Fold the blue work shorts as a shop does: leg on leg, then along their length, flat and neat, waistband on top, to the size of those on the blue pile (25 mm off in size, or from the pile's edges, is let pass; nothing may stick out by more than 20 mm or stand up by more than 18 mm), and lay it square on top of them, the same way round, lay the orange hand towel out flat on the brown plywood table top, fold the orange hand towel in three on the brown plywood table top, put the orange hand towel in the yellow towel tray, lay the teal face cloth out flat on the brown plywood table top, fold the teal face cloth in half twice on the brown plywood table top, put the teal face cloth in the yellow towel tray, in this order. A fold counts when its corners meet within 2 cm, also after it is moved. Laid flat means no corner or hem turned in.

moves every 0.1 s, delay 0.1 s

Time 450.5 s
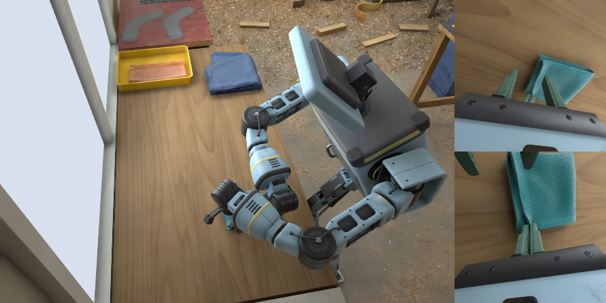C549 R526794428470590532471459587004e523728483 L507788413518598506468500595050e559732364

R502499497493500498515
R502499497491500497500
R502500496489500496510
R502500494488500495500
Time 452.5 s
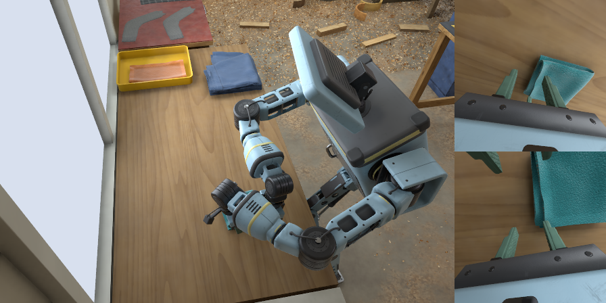C549 R530792420483598495468499595050e516732495 L507788413518598506468500595050e559732364

R499483504
R500490503
hold
hold
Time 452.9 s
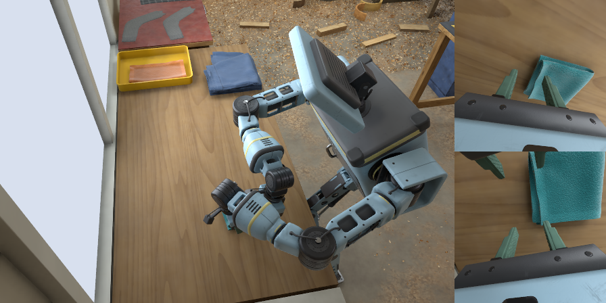C549 R530787421483598495468499595050e515728497 L507788413518598506468500595050e559732364

hold
R499500500 L501494494
R498499501500500499500 L502486488
R498499502 L504479480500500501500
R497499502501500499503 L506475475499500502500
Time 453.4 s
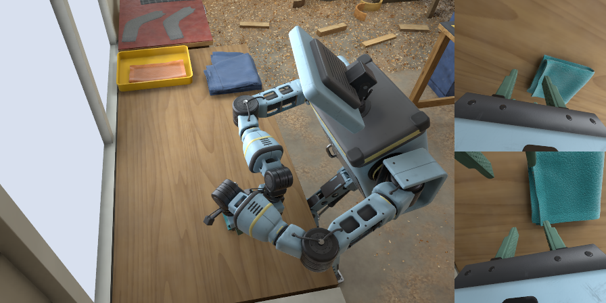C549 R529786421484599495468499595050e515728497 L508784410517598506468500595050e560730362

R497500501 L506474473499499502500
R496500501502500499503 L507476472499498502500
R496500501502500498500 L511480472499497502500
R496500501502500498500 L515483473499496502500
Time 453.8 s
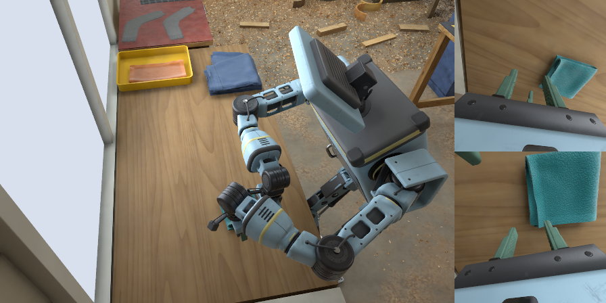C549 R527786422485599497468498595053e515728498 L511773398514599505466500594050e566725353

R496500501502500499500 L520484475499496502500
R496500501503500499503 L524485475499496502500
R495500501503501498500 L527486475499495502500
R495500500503500498500 L529486475499495502500e534491476
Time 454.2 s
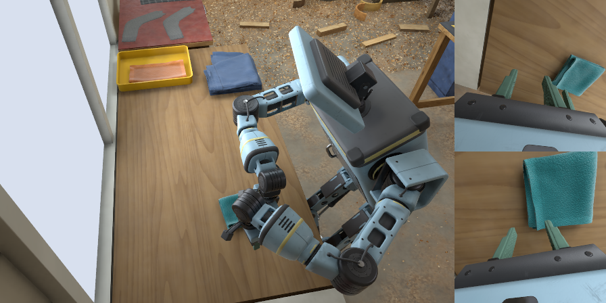C549 R526786422488599501468495594056e515728497 L520766387510599504460500592050e576722343

R494500501502500499500 L530486476499495502500
R494500501502500499503 L530486476499495502500
R493501501503501498500 L527485475498495502500
R493502501504500498503 L525484474498494502500
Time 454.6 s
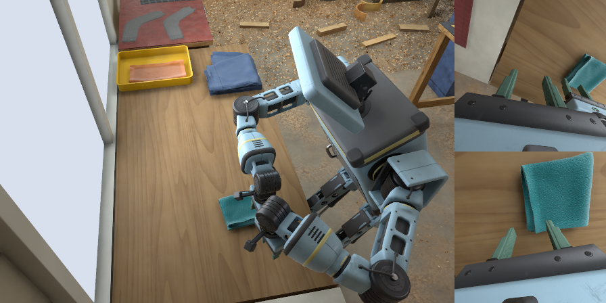C549 R523786423490599505468492594059e515728496 L533760376506600503453500588050e591719334

R492502501504500497500 L523483474499493502500
R491502501504500497500 L521483476499493503500
R492503501503501497500 L517485480498494502500
R494502501502501498500 L512489485498495501500
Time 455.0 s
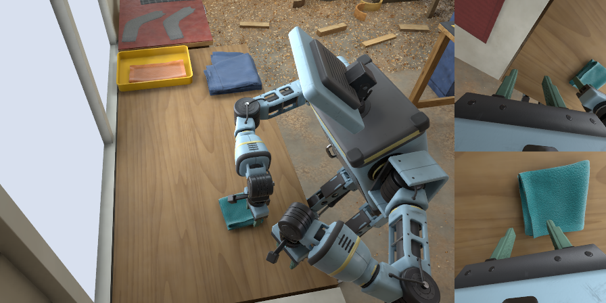C549 R519787423495599511468488594062e516729494 L543753365501600501444500583050e606717328

R496501501501500499500 L506494492
L502499497500499500500
hold
hold
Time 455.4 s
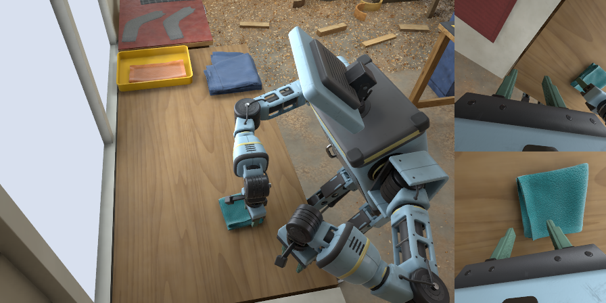C549 R518788423496599512468488594062e517729494 L545751362500600500441500581050e610717327

R499503500
R499506501
R500510501501500500500
R500512501
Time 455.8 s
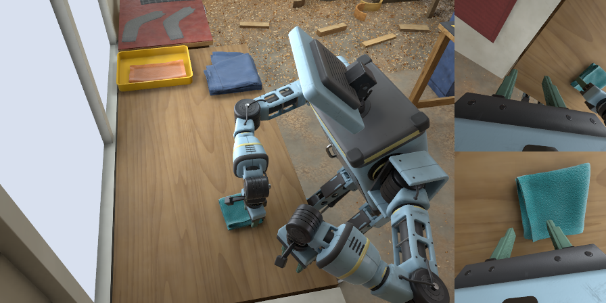C549 R518790424496599512468487594062e517730494 L545751362500600500441500581050e610717327

R500513500
R500513500500500501500
R501510500
R501507500
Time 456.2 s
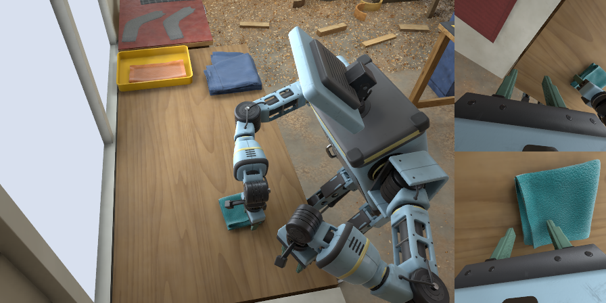C549 R518795424495599513468486594062e517733493 L545751362500600500442500581050e610717327

R500504500
hold
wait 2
R500502500
R500504500
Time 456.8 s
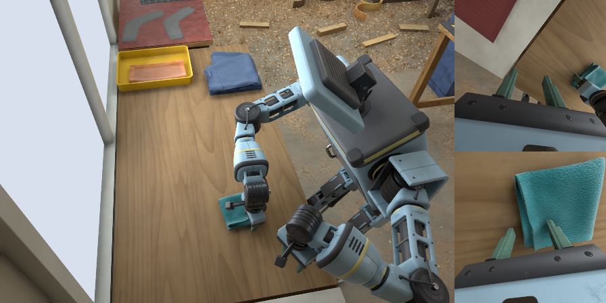C549 R518796424495599513468486594062e517734493 L545751362500600500442500581050e610717327

R500505500
R500505501
R500505501
hold
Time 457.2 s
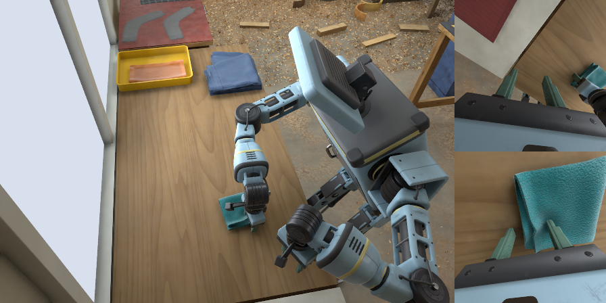C549 R518798424495599513468486594062e517734493 L545751362500600500442500581050e610717327

R500504501
hold
hold
R499504501
hold
R500504501
R500505501
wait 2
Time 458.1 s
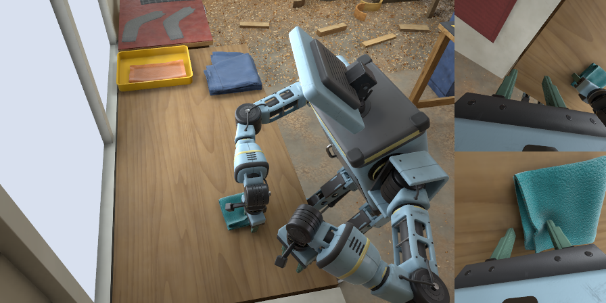C549 R518799424495599513468486594062e518735493 L545751362500600500442500581050e610717327

hold
R499504501500500499500
R499505501501500500500
hold
hold
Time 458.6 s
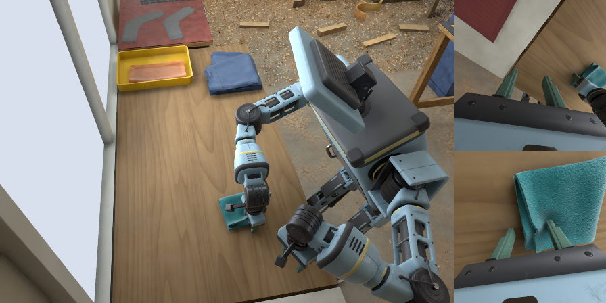C549 R518799424494599515468484593062e518735492 L545751362500600500442500581050e610717327

R500504501 L499500500
hold
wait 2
R499504502500501499494
R499504503501501500500
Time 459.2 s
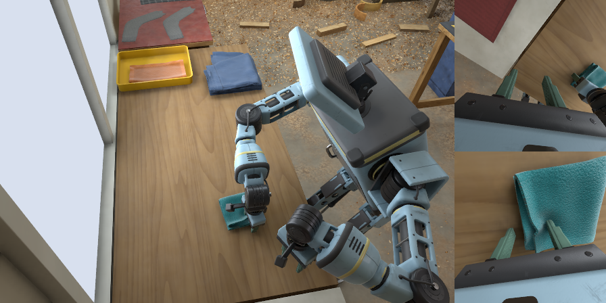C549 R518799424494599515468484593062e518734492 L545751362500600500442500581050e610717327

R498504504502500500488
R499504504502500500500
R499504503501500500493
R498504504502500501500
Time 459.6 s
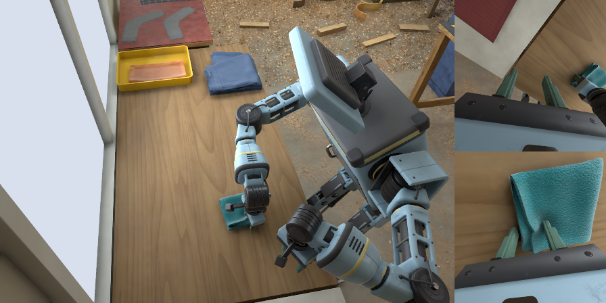C549 R518799426494598518469481593045e518734492 L545751362500600500442500581050e610717327

R498504504502500501493
R498504505503500501500
R499504504503500501494
R498504504504500501500
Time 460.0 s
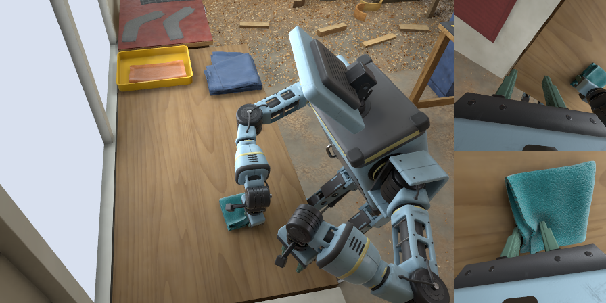C549 R517799427492597522469476592033e518734491 L545751362500600500442500581050e610717327

R498504504505500501493
R498503505506500501500
R498503504506500502493
R498504504506500502500
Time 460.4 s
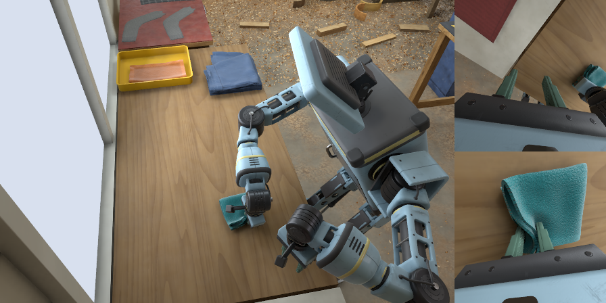C549 R517798428490595530470468590021e520733488 L545751362500600500442500581050e610717327

R498503504504500502492
R498502504502500501500
R498503504501500500492
R498503504
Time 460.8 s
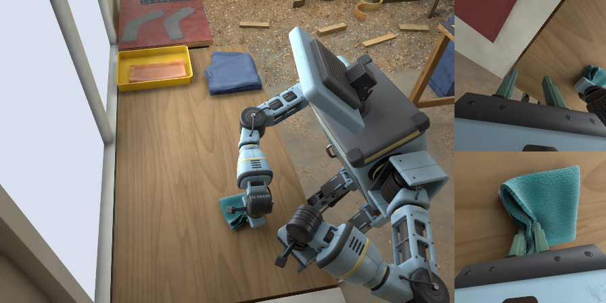C549 R516798429488593535470463588013e521733486 L545751362500600500442500581050e610717327

R499503504500500500494
R499503503500500500494
R499504502500500500494
hold
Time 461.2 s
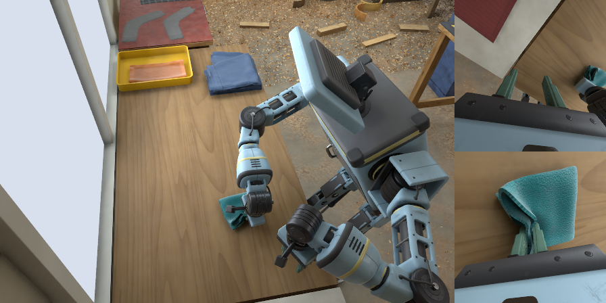C549 R516798430488593535470463588011e521732486 L545751362500600500442500581050e610717327

hold
R499504501
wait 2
R499500501
R499499501499500499500
R499497502
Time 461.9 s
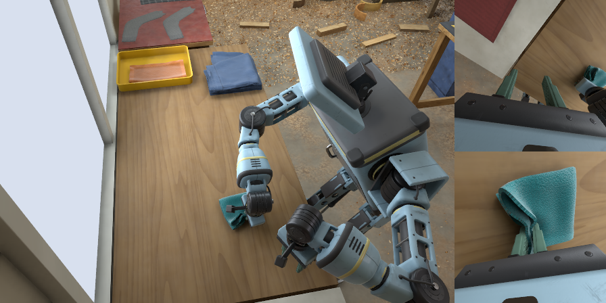C549 R516797430488593535470463588011e521732486 L545751362500600500442500581050e610717327

R499493502498501499500
R499490501497501499500
R499490501495501498500
R500490502495500498500
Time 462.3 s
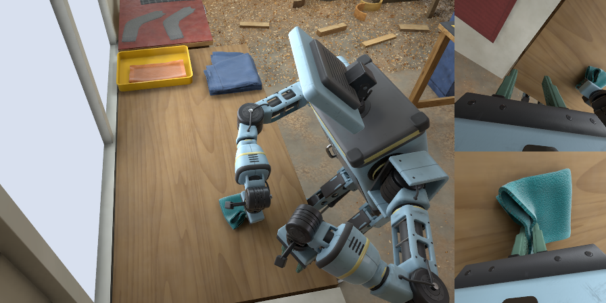C549 R516794431489594532470467589010e519731489 L545751362500600500442500581050e610717327

R499490502495500499500
R499492502496500499500
R499494502497500499500
hold
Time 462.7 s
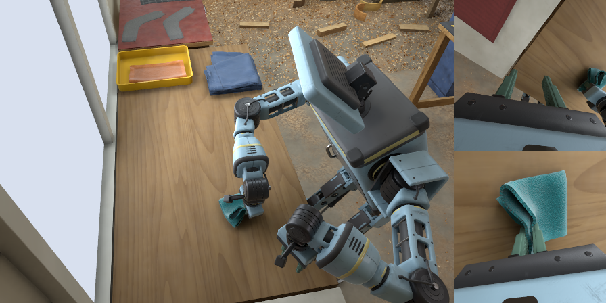C549 R515790432491596525469474591010e516729494 L545751362500600500442500581050e610717327

hold
hold
hold
R500496501499501499500
R499491503497501499500
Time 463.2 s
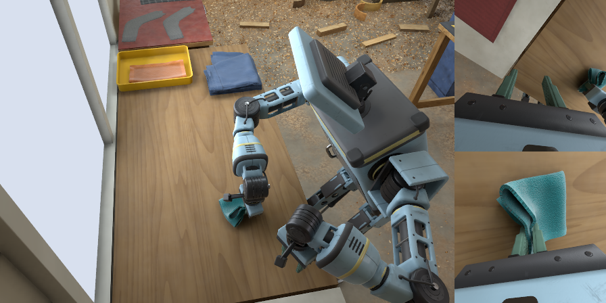C549 R515790432492597524469474591010e516728495 L545751362500600500442500581050e610717327

R498485506496500499500
R498482508496500498500
R497482508495500498500
R497485509494500497500
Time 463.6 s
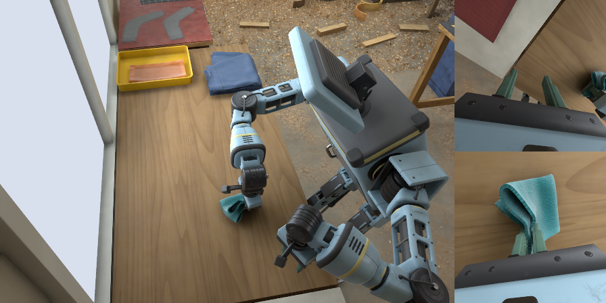C549 R514783435494598519469480593010e514726500 L545751362500600500442500581050e610717327

R497486509491501496500
R497487510488501496500
R496488511487500496500
R496489511487500496500
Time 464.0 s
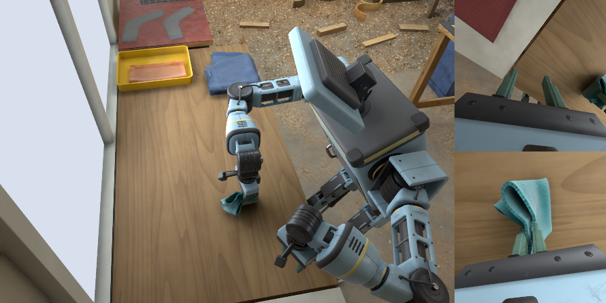C549 R513777439499600504468496595010e510725511 L545751362500600500442500581050e610717327

R496490510488500495500
R496491509488500495500
R497492508487500495500
R498492508487500495500
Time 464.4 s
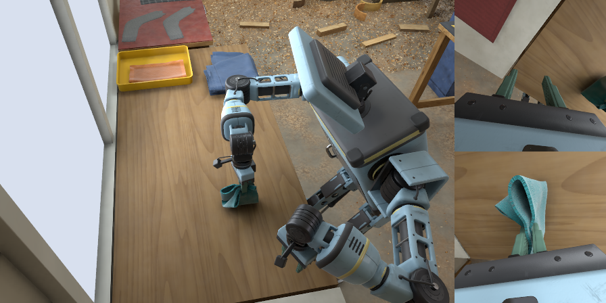C549 R511773443505599485469516594010e509727526 L545751362500600500442500581050e610717327

R498493507487501496500
R498494506487501496500
R497493506487500495500
R497492506487500495500
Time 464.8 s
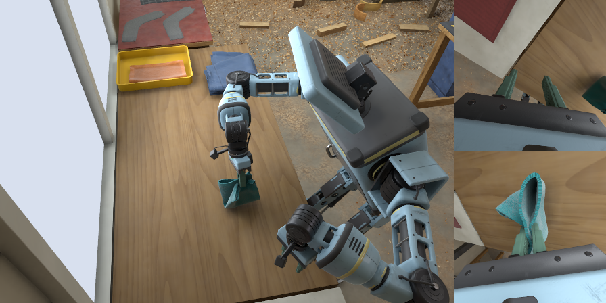C549 R511770446511594467471535589010e510731539 L545751362500600500442500581050e610717327

R497490507487500496500
R498488507488500496500
R497485507489500496500
R496483507490500496500
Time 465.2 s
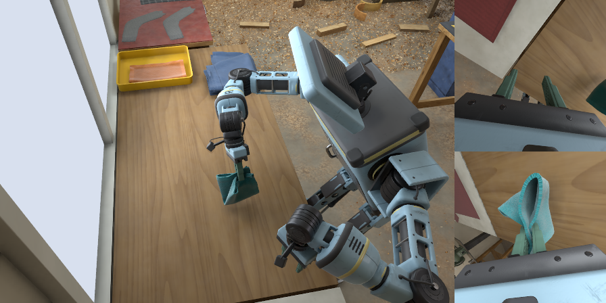C549 R509765449517585451473552581010e512735550 L545751362500600500442500581050e610717327

R496484506492500497500
R497488504494500498500
R499493502
R500498501
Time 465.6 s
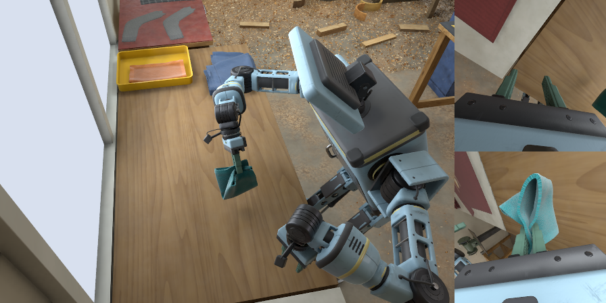C549 R508759452520579442475561575009e514736556 L545751362500600500442500581050e610717327

R500500500499500500500
hold
hold
hold
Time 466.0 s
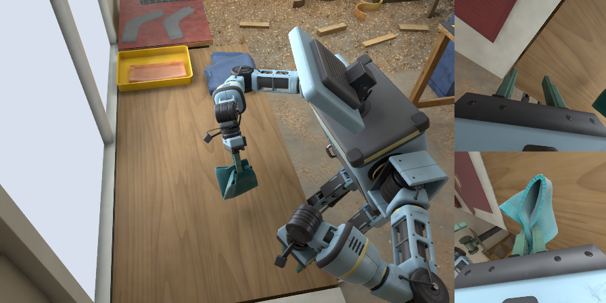C549 R508759452520579441475562574009e514737556 L545751362500600500442500581050e610717327

hold
hold
hold
R494495504
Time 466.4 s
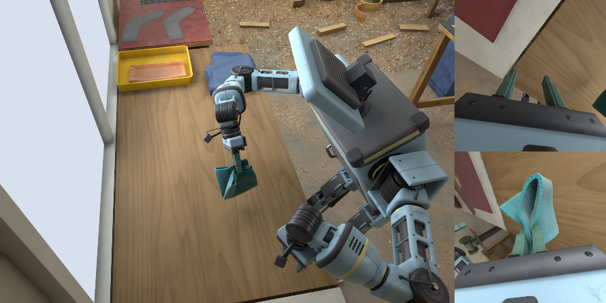C549 R508759452520579441475562574009e514737556 L545751362500600500442500581050e610717327

R488490508500501500500
R482486513500502500500
R478484516e501489507
R475484518500502500500
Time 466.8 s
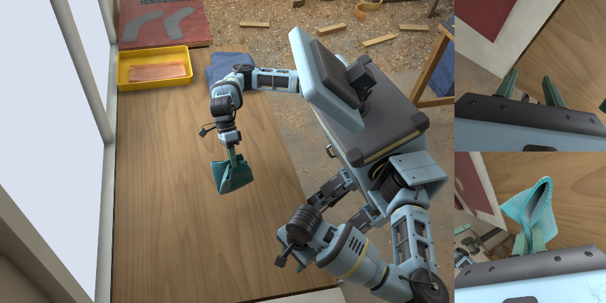C549 R502754456519579441476562575009e515735558 L545751362500600500442500581050e610717327

R474487519
R475489521
R475491523
R475493523
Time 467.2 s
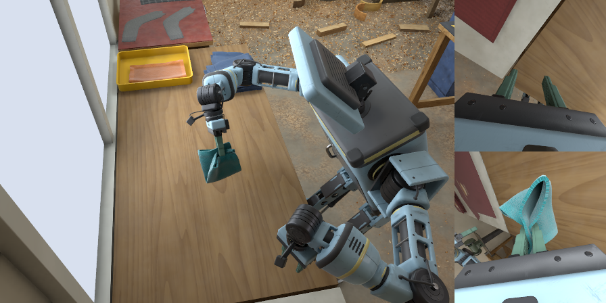C549 R491749465518579441477562575009e515731561 L545751362500600500442500581050e610717327

R475494524
R475494525
R475495525500501501500
R476496525
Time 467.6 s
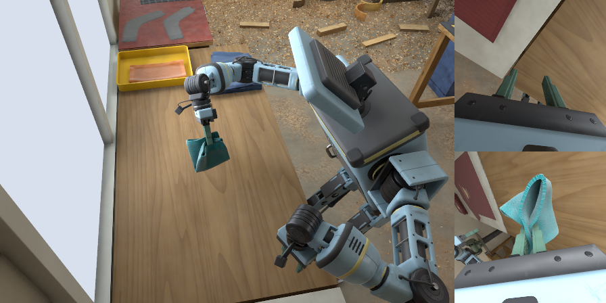C549 R480746476518579441477562575009e516730563 L545751362500600500442500581050e610717327

R476497526
R477498526e501493503
R477498526
R477499527
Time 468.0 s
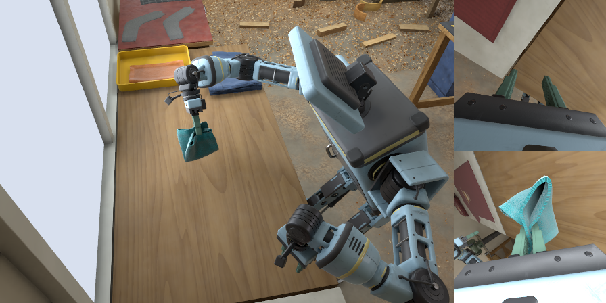C549 R470745487518579441477562576009e517728565 L545750362500600500442500581050e610717327

R478499526
R483499522
R489500515
R494500508
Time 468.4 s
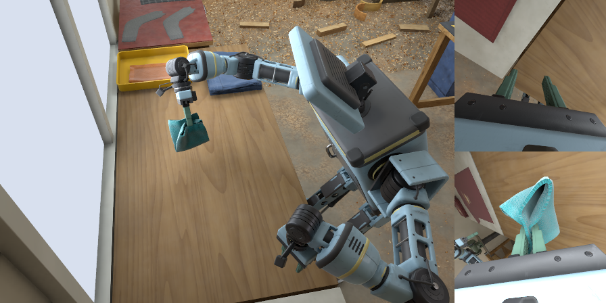C549 R462744498518579441477562575009e517726565 L545751362500600500442500581050e610717327

hold
hold
hold
hold
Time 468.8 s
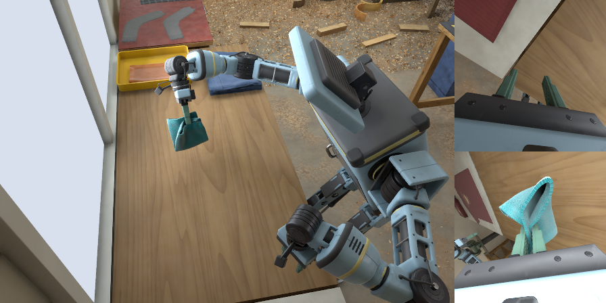C549 R461744499518579441477561576009e516726564 L545751362500600500442500581050e610716327

hold
B500499500
B500497500
B500494499
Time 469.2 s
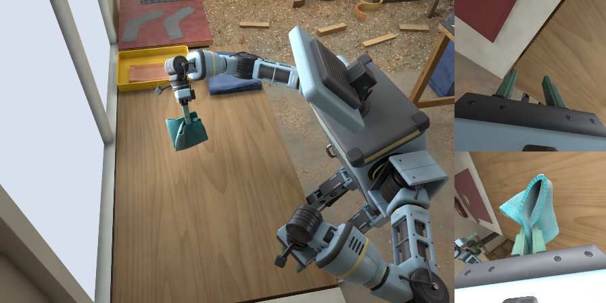C549 R461744499517579441477561576009e516726564 L545751362500600500442500581050e610716327

B501492499
B501490499
B501488499
B501486499
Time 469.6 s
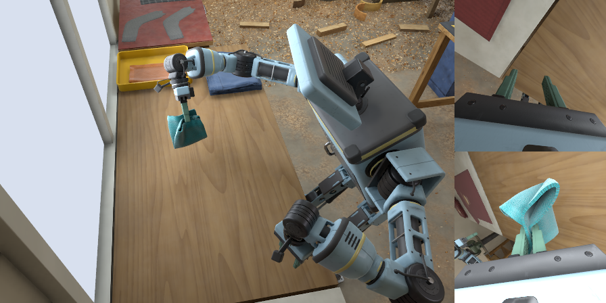C549 R460744503517579441478561576009e515726568 L543751366500600500442500581050e609716330

B501483498
B501481498
B502480498
B502478498
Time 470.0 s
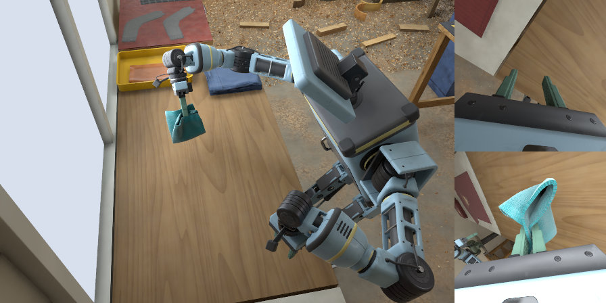C549 R457744511517579441478561576009e513726575 L540751374500600500442500582050e605717337

L500500500 B502476497
B502474497
B502472497
B502470497
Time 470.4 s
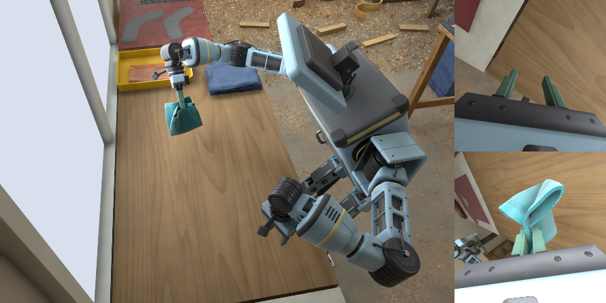C549 R453744522516579441479561576009e510726585 L536751385500600500443500582050e600716347

B502469497
B502468497
B503466497
B503465497
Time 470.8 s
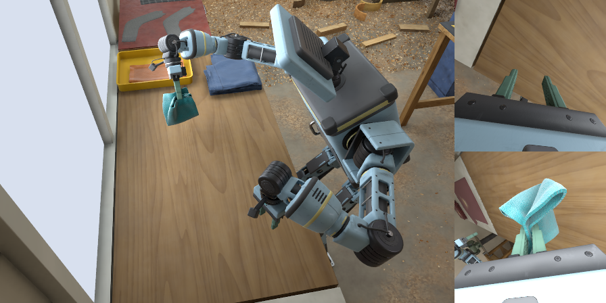C549 R449744537516579441479561576009e507726599 L530751398500600500444500583050e595716360

B502464496
B502463496
B503463496
B503462496
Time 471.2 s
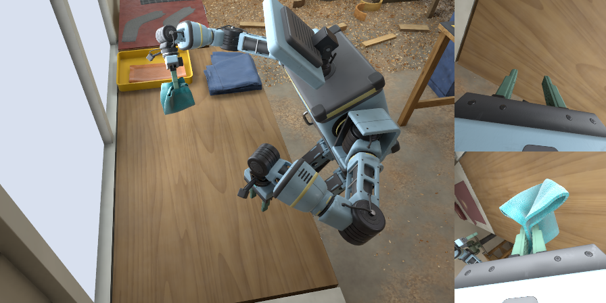C549 R444744554515579441480561576009e503726615 L523750414500600500445500583050e588716375

B503461496
B503460496
B503460496
B503460496
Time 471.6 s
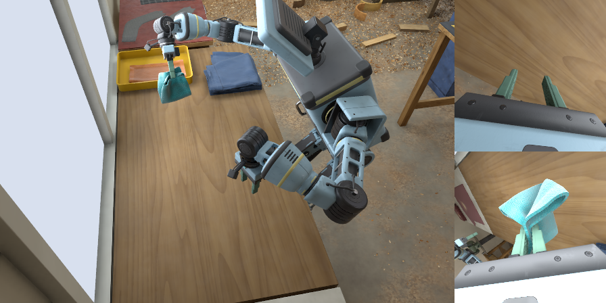C549 R439744572515579440481561577009e498726633 L516751432500600500446500584050e580716391

B503460496
B503460496
B503459496
B503460496
